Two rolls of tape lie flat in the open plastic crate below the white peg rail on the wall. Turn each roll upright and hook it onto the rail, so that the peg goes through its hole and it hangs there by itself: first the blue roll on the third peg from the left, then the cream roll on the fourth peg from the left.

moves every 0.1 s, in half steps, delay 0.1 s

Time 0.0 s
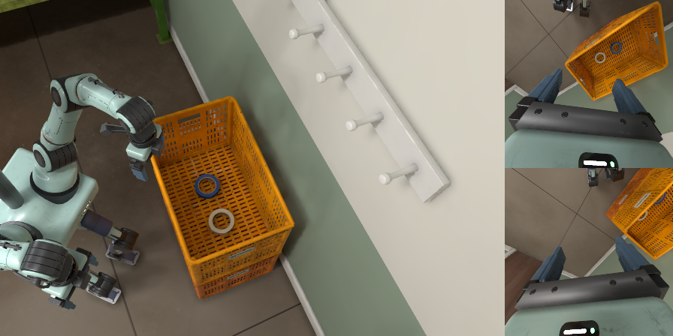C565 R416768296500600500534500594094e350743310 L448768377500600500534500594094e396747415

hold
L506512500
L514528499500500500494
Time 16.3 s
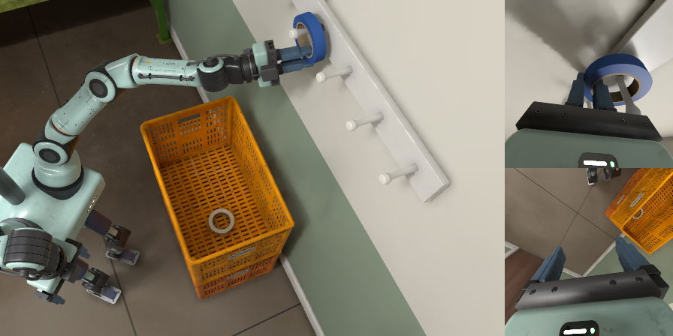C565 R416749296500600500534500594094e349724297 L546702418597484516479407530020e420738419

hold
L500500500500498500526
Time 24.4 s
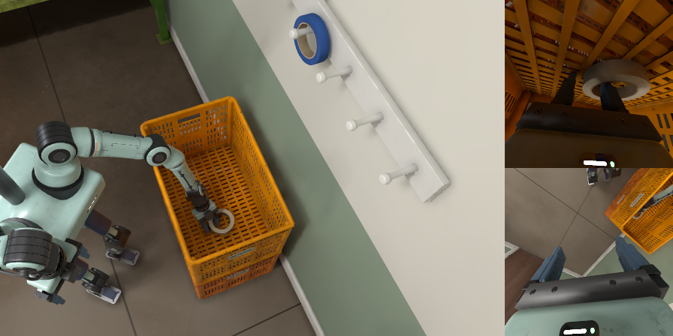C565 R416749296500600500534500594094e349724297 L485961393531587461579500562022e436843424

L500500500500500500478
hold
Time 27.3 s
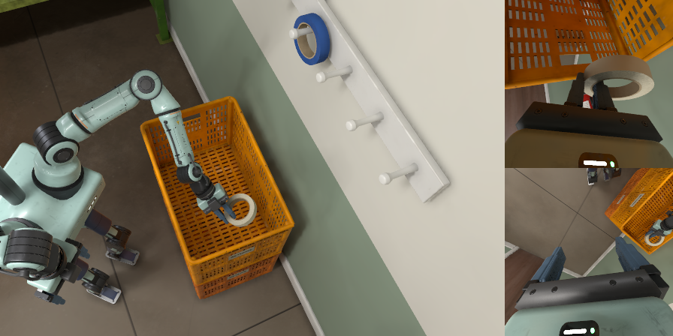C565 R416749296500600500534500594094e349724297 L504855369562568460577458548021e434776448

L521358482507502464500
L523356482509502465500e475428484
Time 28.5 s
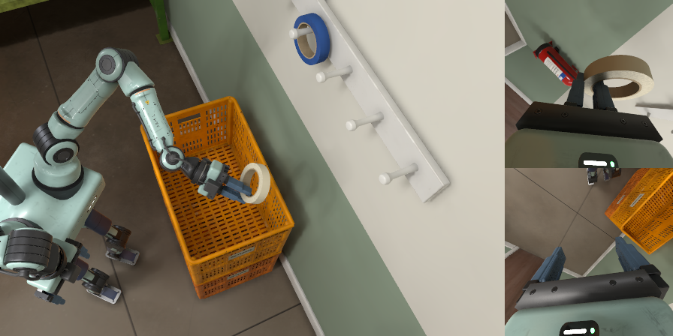C565 R416749296500600500534500594094e349724297 L515781361592524469537420547021e419745438

L520354496494490471500
L522354498492490471500
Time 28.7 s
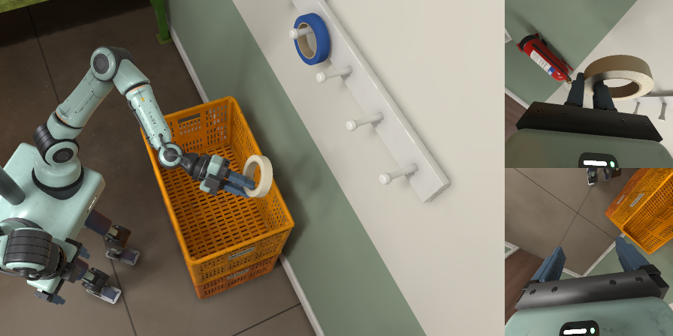C565 R416749296500600500534500594094e349724297 L517768361595516472528418550021e418743436

L522354500494490471500
L522354502492490471500
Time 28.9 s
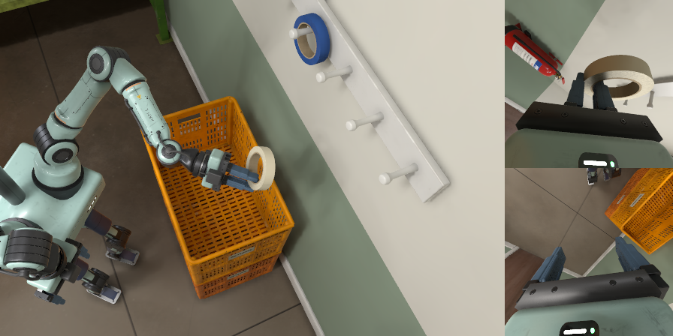C565 R416749296500600500534500594094e349724297 L519753361597505475518417553021e417741434

L522354506494490471500
L523354508492490471500
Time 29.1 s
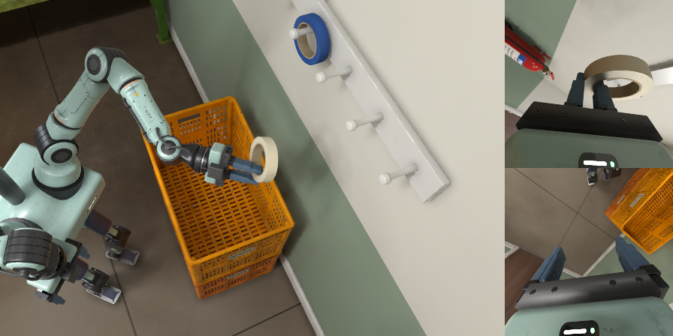C565 R416749296500600500534500594094e349724297 L521743361597498477512417554021e417740432

L525356512494490471500
L527358516494490473500
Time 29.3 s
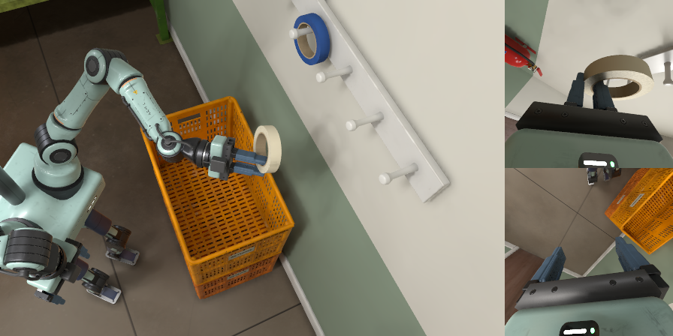C565 R416749296500600500534500594094e349724297 L523730362597490480503417556021e418740430

L530362524496490478500
L532366531495492482500e522510470
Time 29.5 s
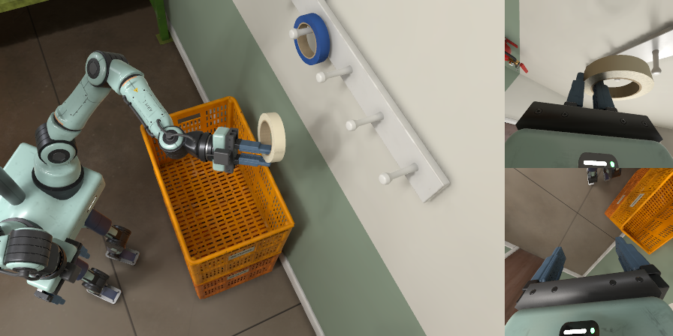C565 R416749296500600500534500594094e349724297 L526715364597481484493419558021e419740427

L535384541497496486500
L535406547497498490500
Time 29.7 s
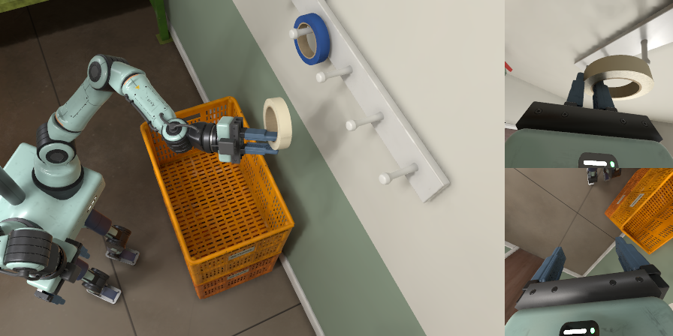C565 R416749296500600500534500594094e349724297 L529704367596476486489420559021e421741425

L531438546
L521462538
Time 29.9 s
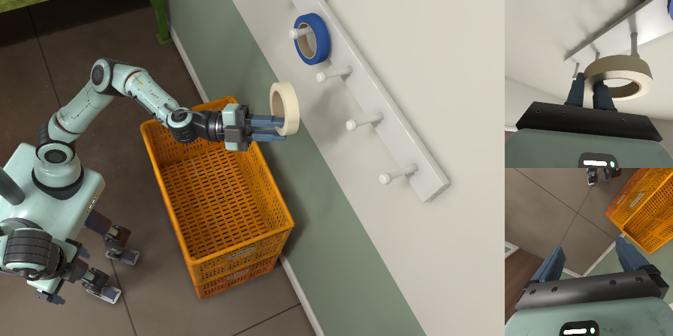C565 R416749296500600500534500594094e349724297 L532698371596474486487420559021e422742423

L514484523
hold
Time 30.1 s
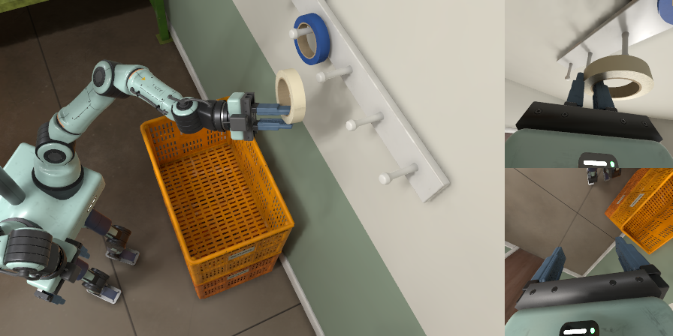C565 R416749296500600500534500594094e349724297 L533696373596474486487421559021e423742423

hold
hold
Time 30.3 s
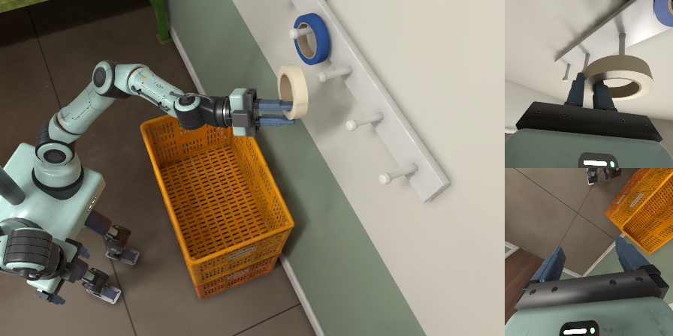C565 R416749296500600500534500594094e349724297 L534696374595474486487421559021e423742423

hold
L510498505494502500500
L521496508488506497500
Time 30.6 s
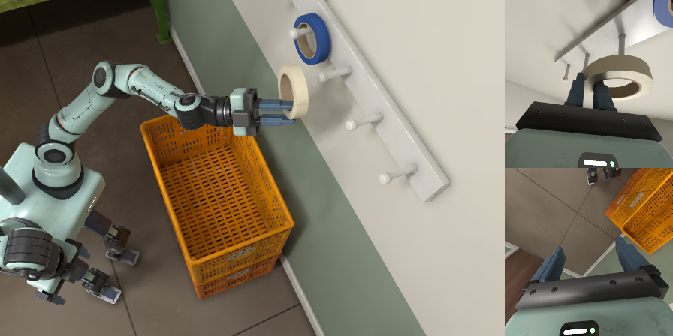C565 R416749296500600500534500594094e349724297 L534696374595474486487421560021e423742423

L533494513482510497500
L539492515480512494500
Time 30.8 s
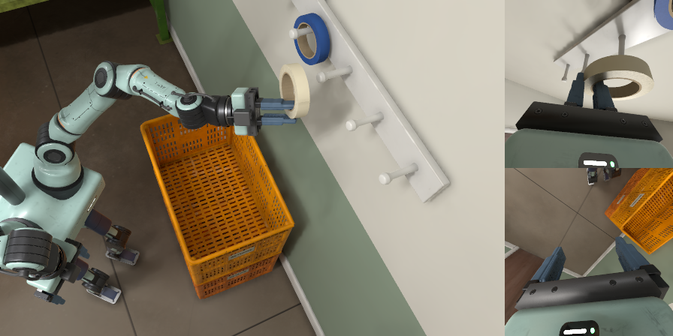C565 R416749296500600500534500594094e349724297 L536695375595472486487423563021e425744422

L545494517482510495500
L550496522488508497500
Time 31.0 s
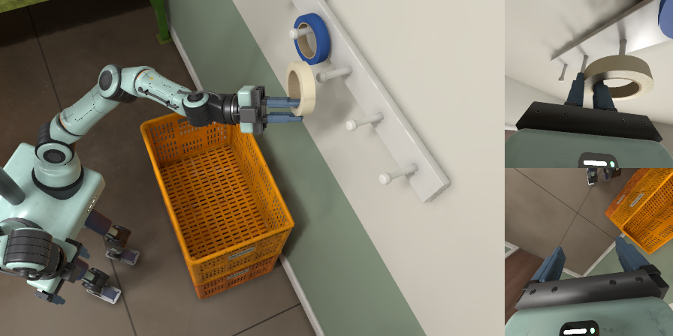C565 R416749296500600500534500594094e349724297 L539695376594470484489427568021e428746421

L554498524
L552500524496502500500
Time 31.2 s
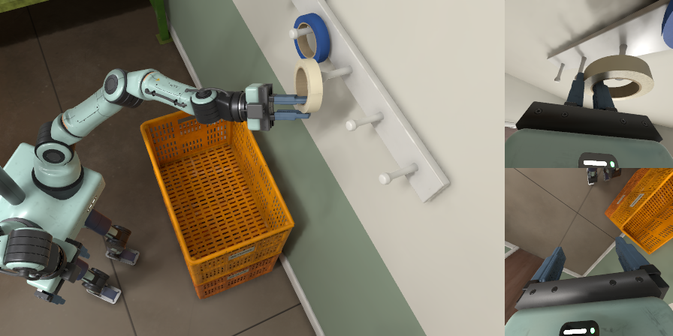C565 R416749296500600500534500594094e349724297 L545695379594469483490430571021e431749417

L545504519498500498500
L539510517
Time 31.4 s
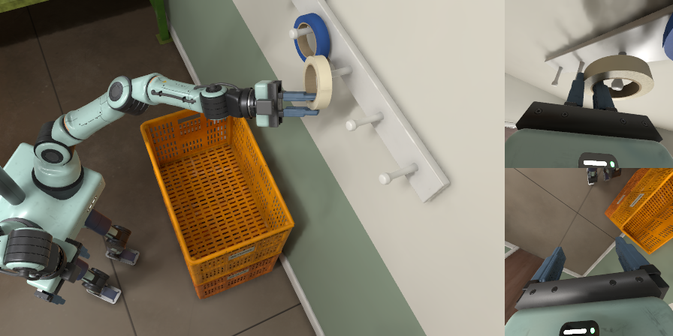C565 R416749296500600500534500594094e349724297 L548695380593469483490430571021e434751412

L529516514
L519518509
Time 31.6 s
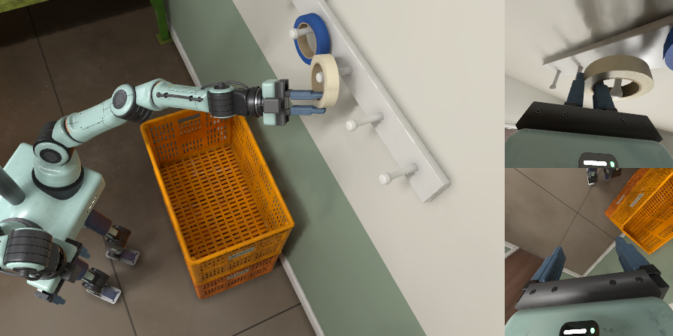C565 R416749296500600500534500594094e349724297 L552696381593468483490431571021e435753409

L510514505
hold
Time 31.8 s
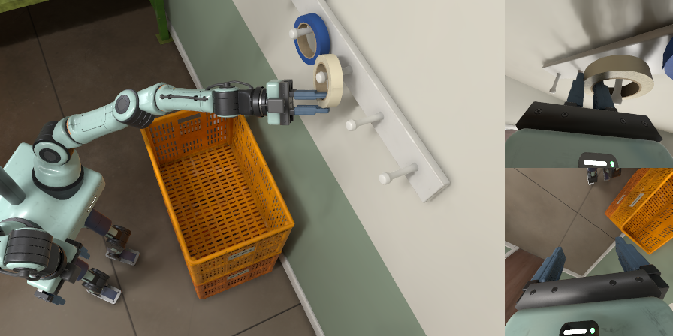C565 R416749296500600500534500594094e349724297 L553697382593468483489431571021e436754409

hold
hold
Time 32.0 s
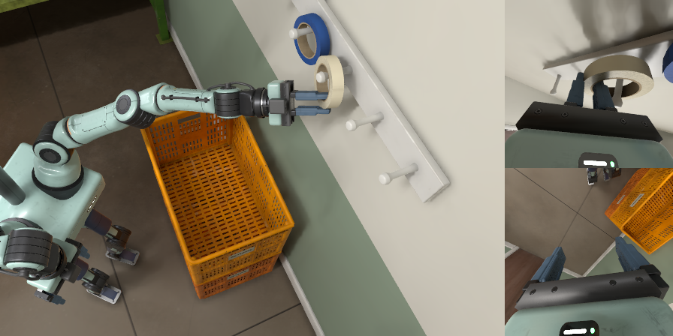C565 R416749296500600500534500594094e349724297 L554698382593468483489431571021e436754409

hold
L498498500500500500525
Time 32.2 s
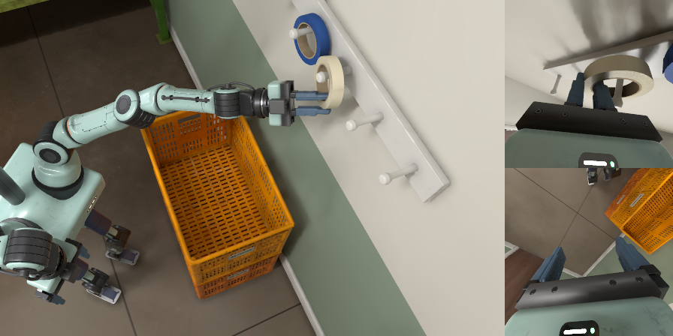C565 R416749296500600500534500594094e349724297 L554698382593468483489431571021e436754409

L496498500
L482502499500500502500
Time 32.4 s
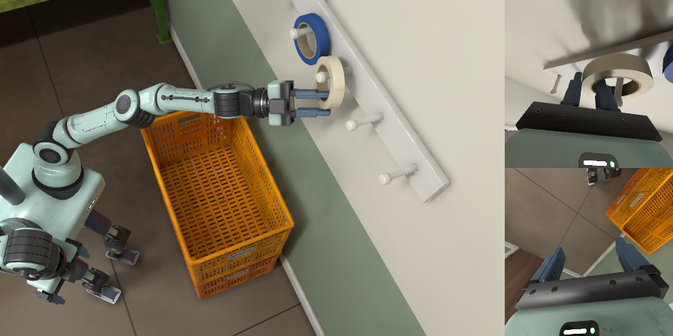C565 R416749296500600500534500594094e349724297 L553698382593468483489431571046e436754409

L466506495
L444510496
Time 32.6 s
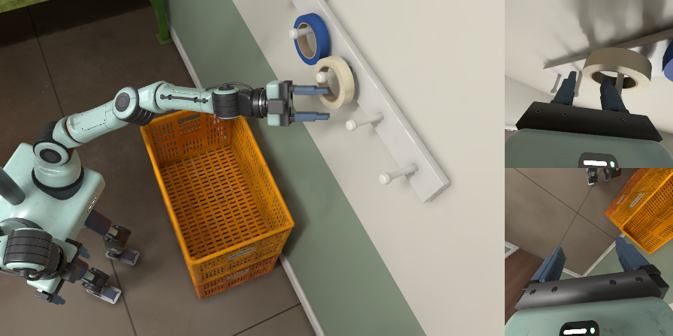C565 R416749296500600500534500594094e349724297 L551698382594469483490430571046e434752414

L428514493
L419522488e449474592
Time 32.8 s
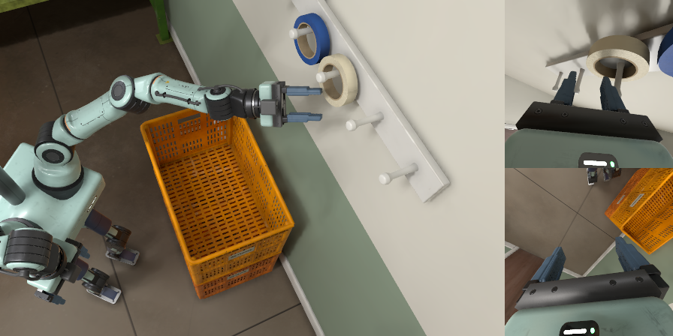C565 R416749296500600500534500594094e349724297 L546699382594469483490430571046e430749422

L415532485e451482585
L415546485
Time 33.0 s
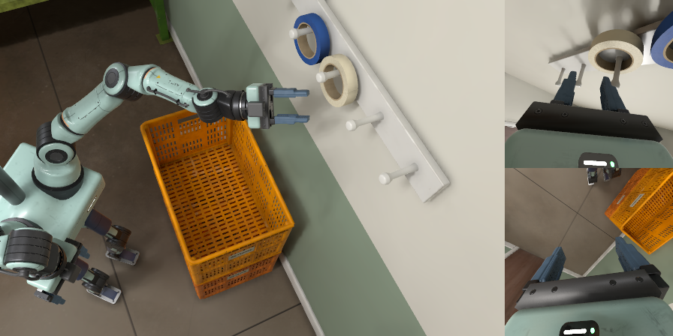C565 R416749296500600500534500594094e349724297 L538701380594469483490431571046e426747430

L421558488
L433558489
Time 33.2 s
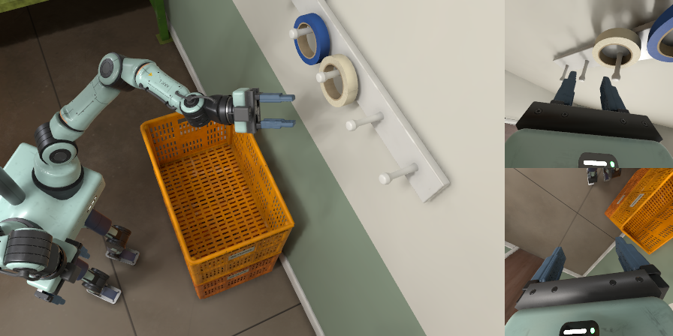C565 R416749296500600500534500594094e349724297 L531706379593469483490430571046e422746436

L448550492
L470532494
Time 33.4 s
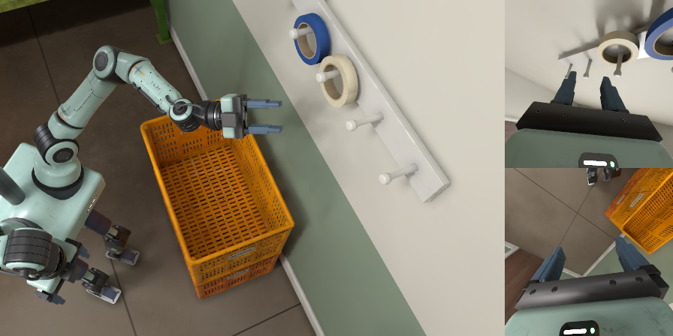C565 R416749296500600500534500594094e349724297 L525711379593469483490430571046e419746440

L488516497500500500500
hold
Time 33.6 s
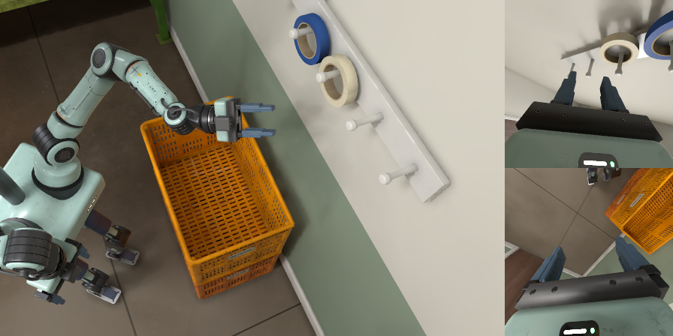C565 R416749296500600500534500594094e349724297 L524712378593469483490430571046e418746441

L500502500
hold
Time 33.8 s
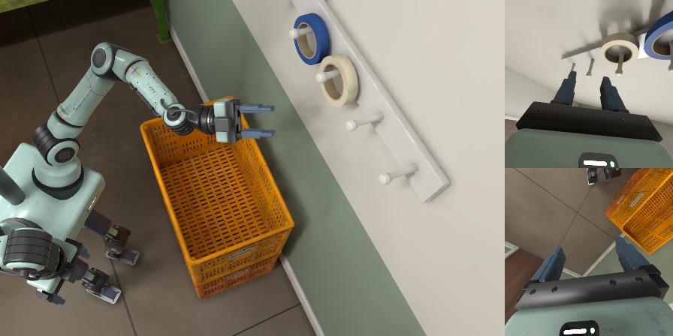C565 R416749296500600500534500594094e349724297 L524713378593469483489430571046e418746441

hold
hold
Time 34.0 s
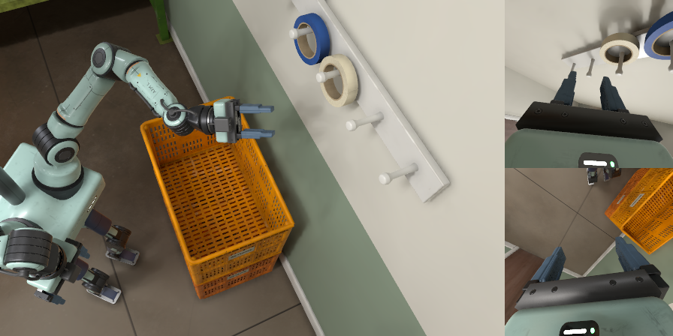C565 R416749296500600500534500594094e349724297 L524713378593469483490430571046e418746441

hold
hold
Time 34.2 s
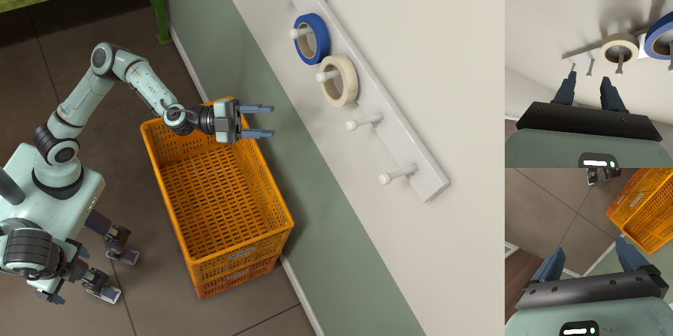C565 R416749296500600500534500594094e349724297 L524713378593469483490430571046e418746441

hold
hold
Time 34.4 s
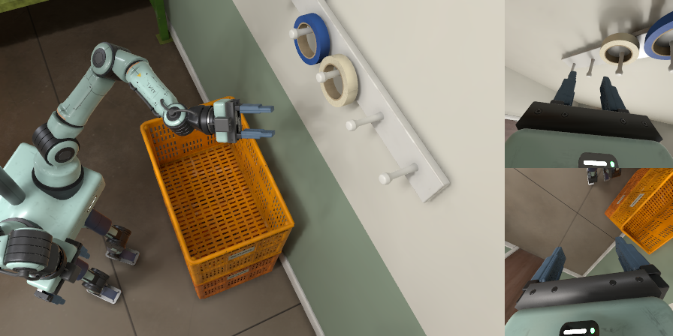C565 R416749296500600500534500594094e349724297 L524713378593469483490430571046e418746441

done
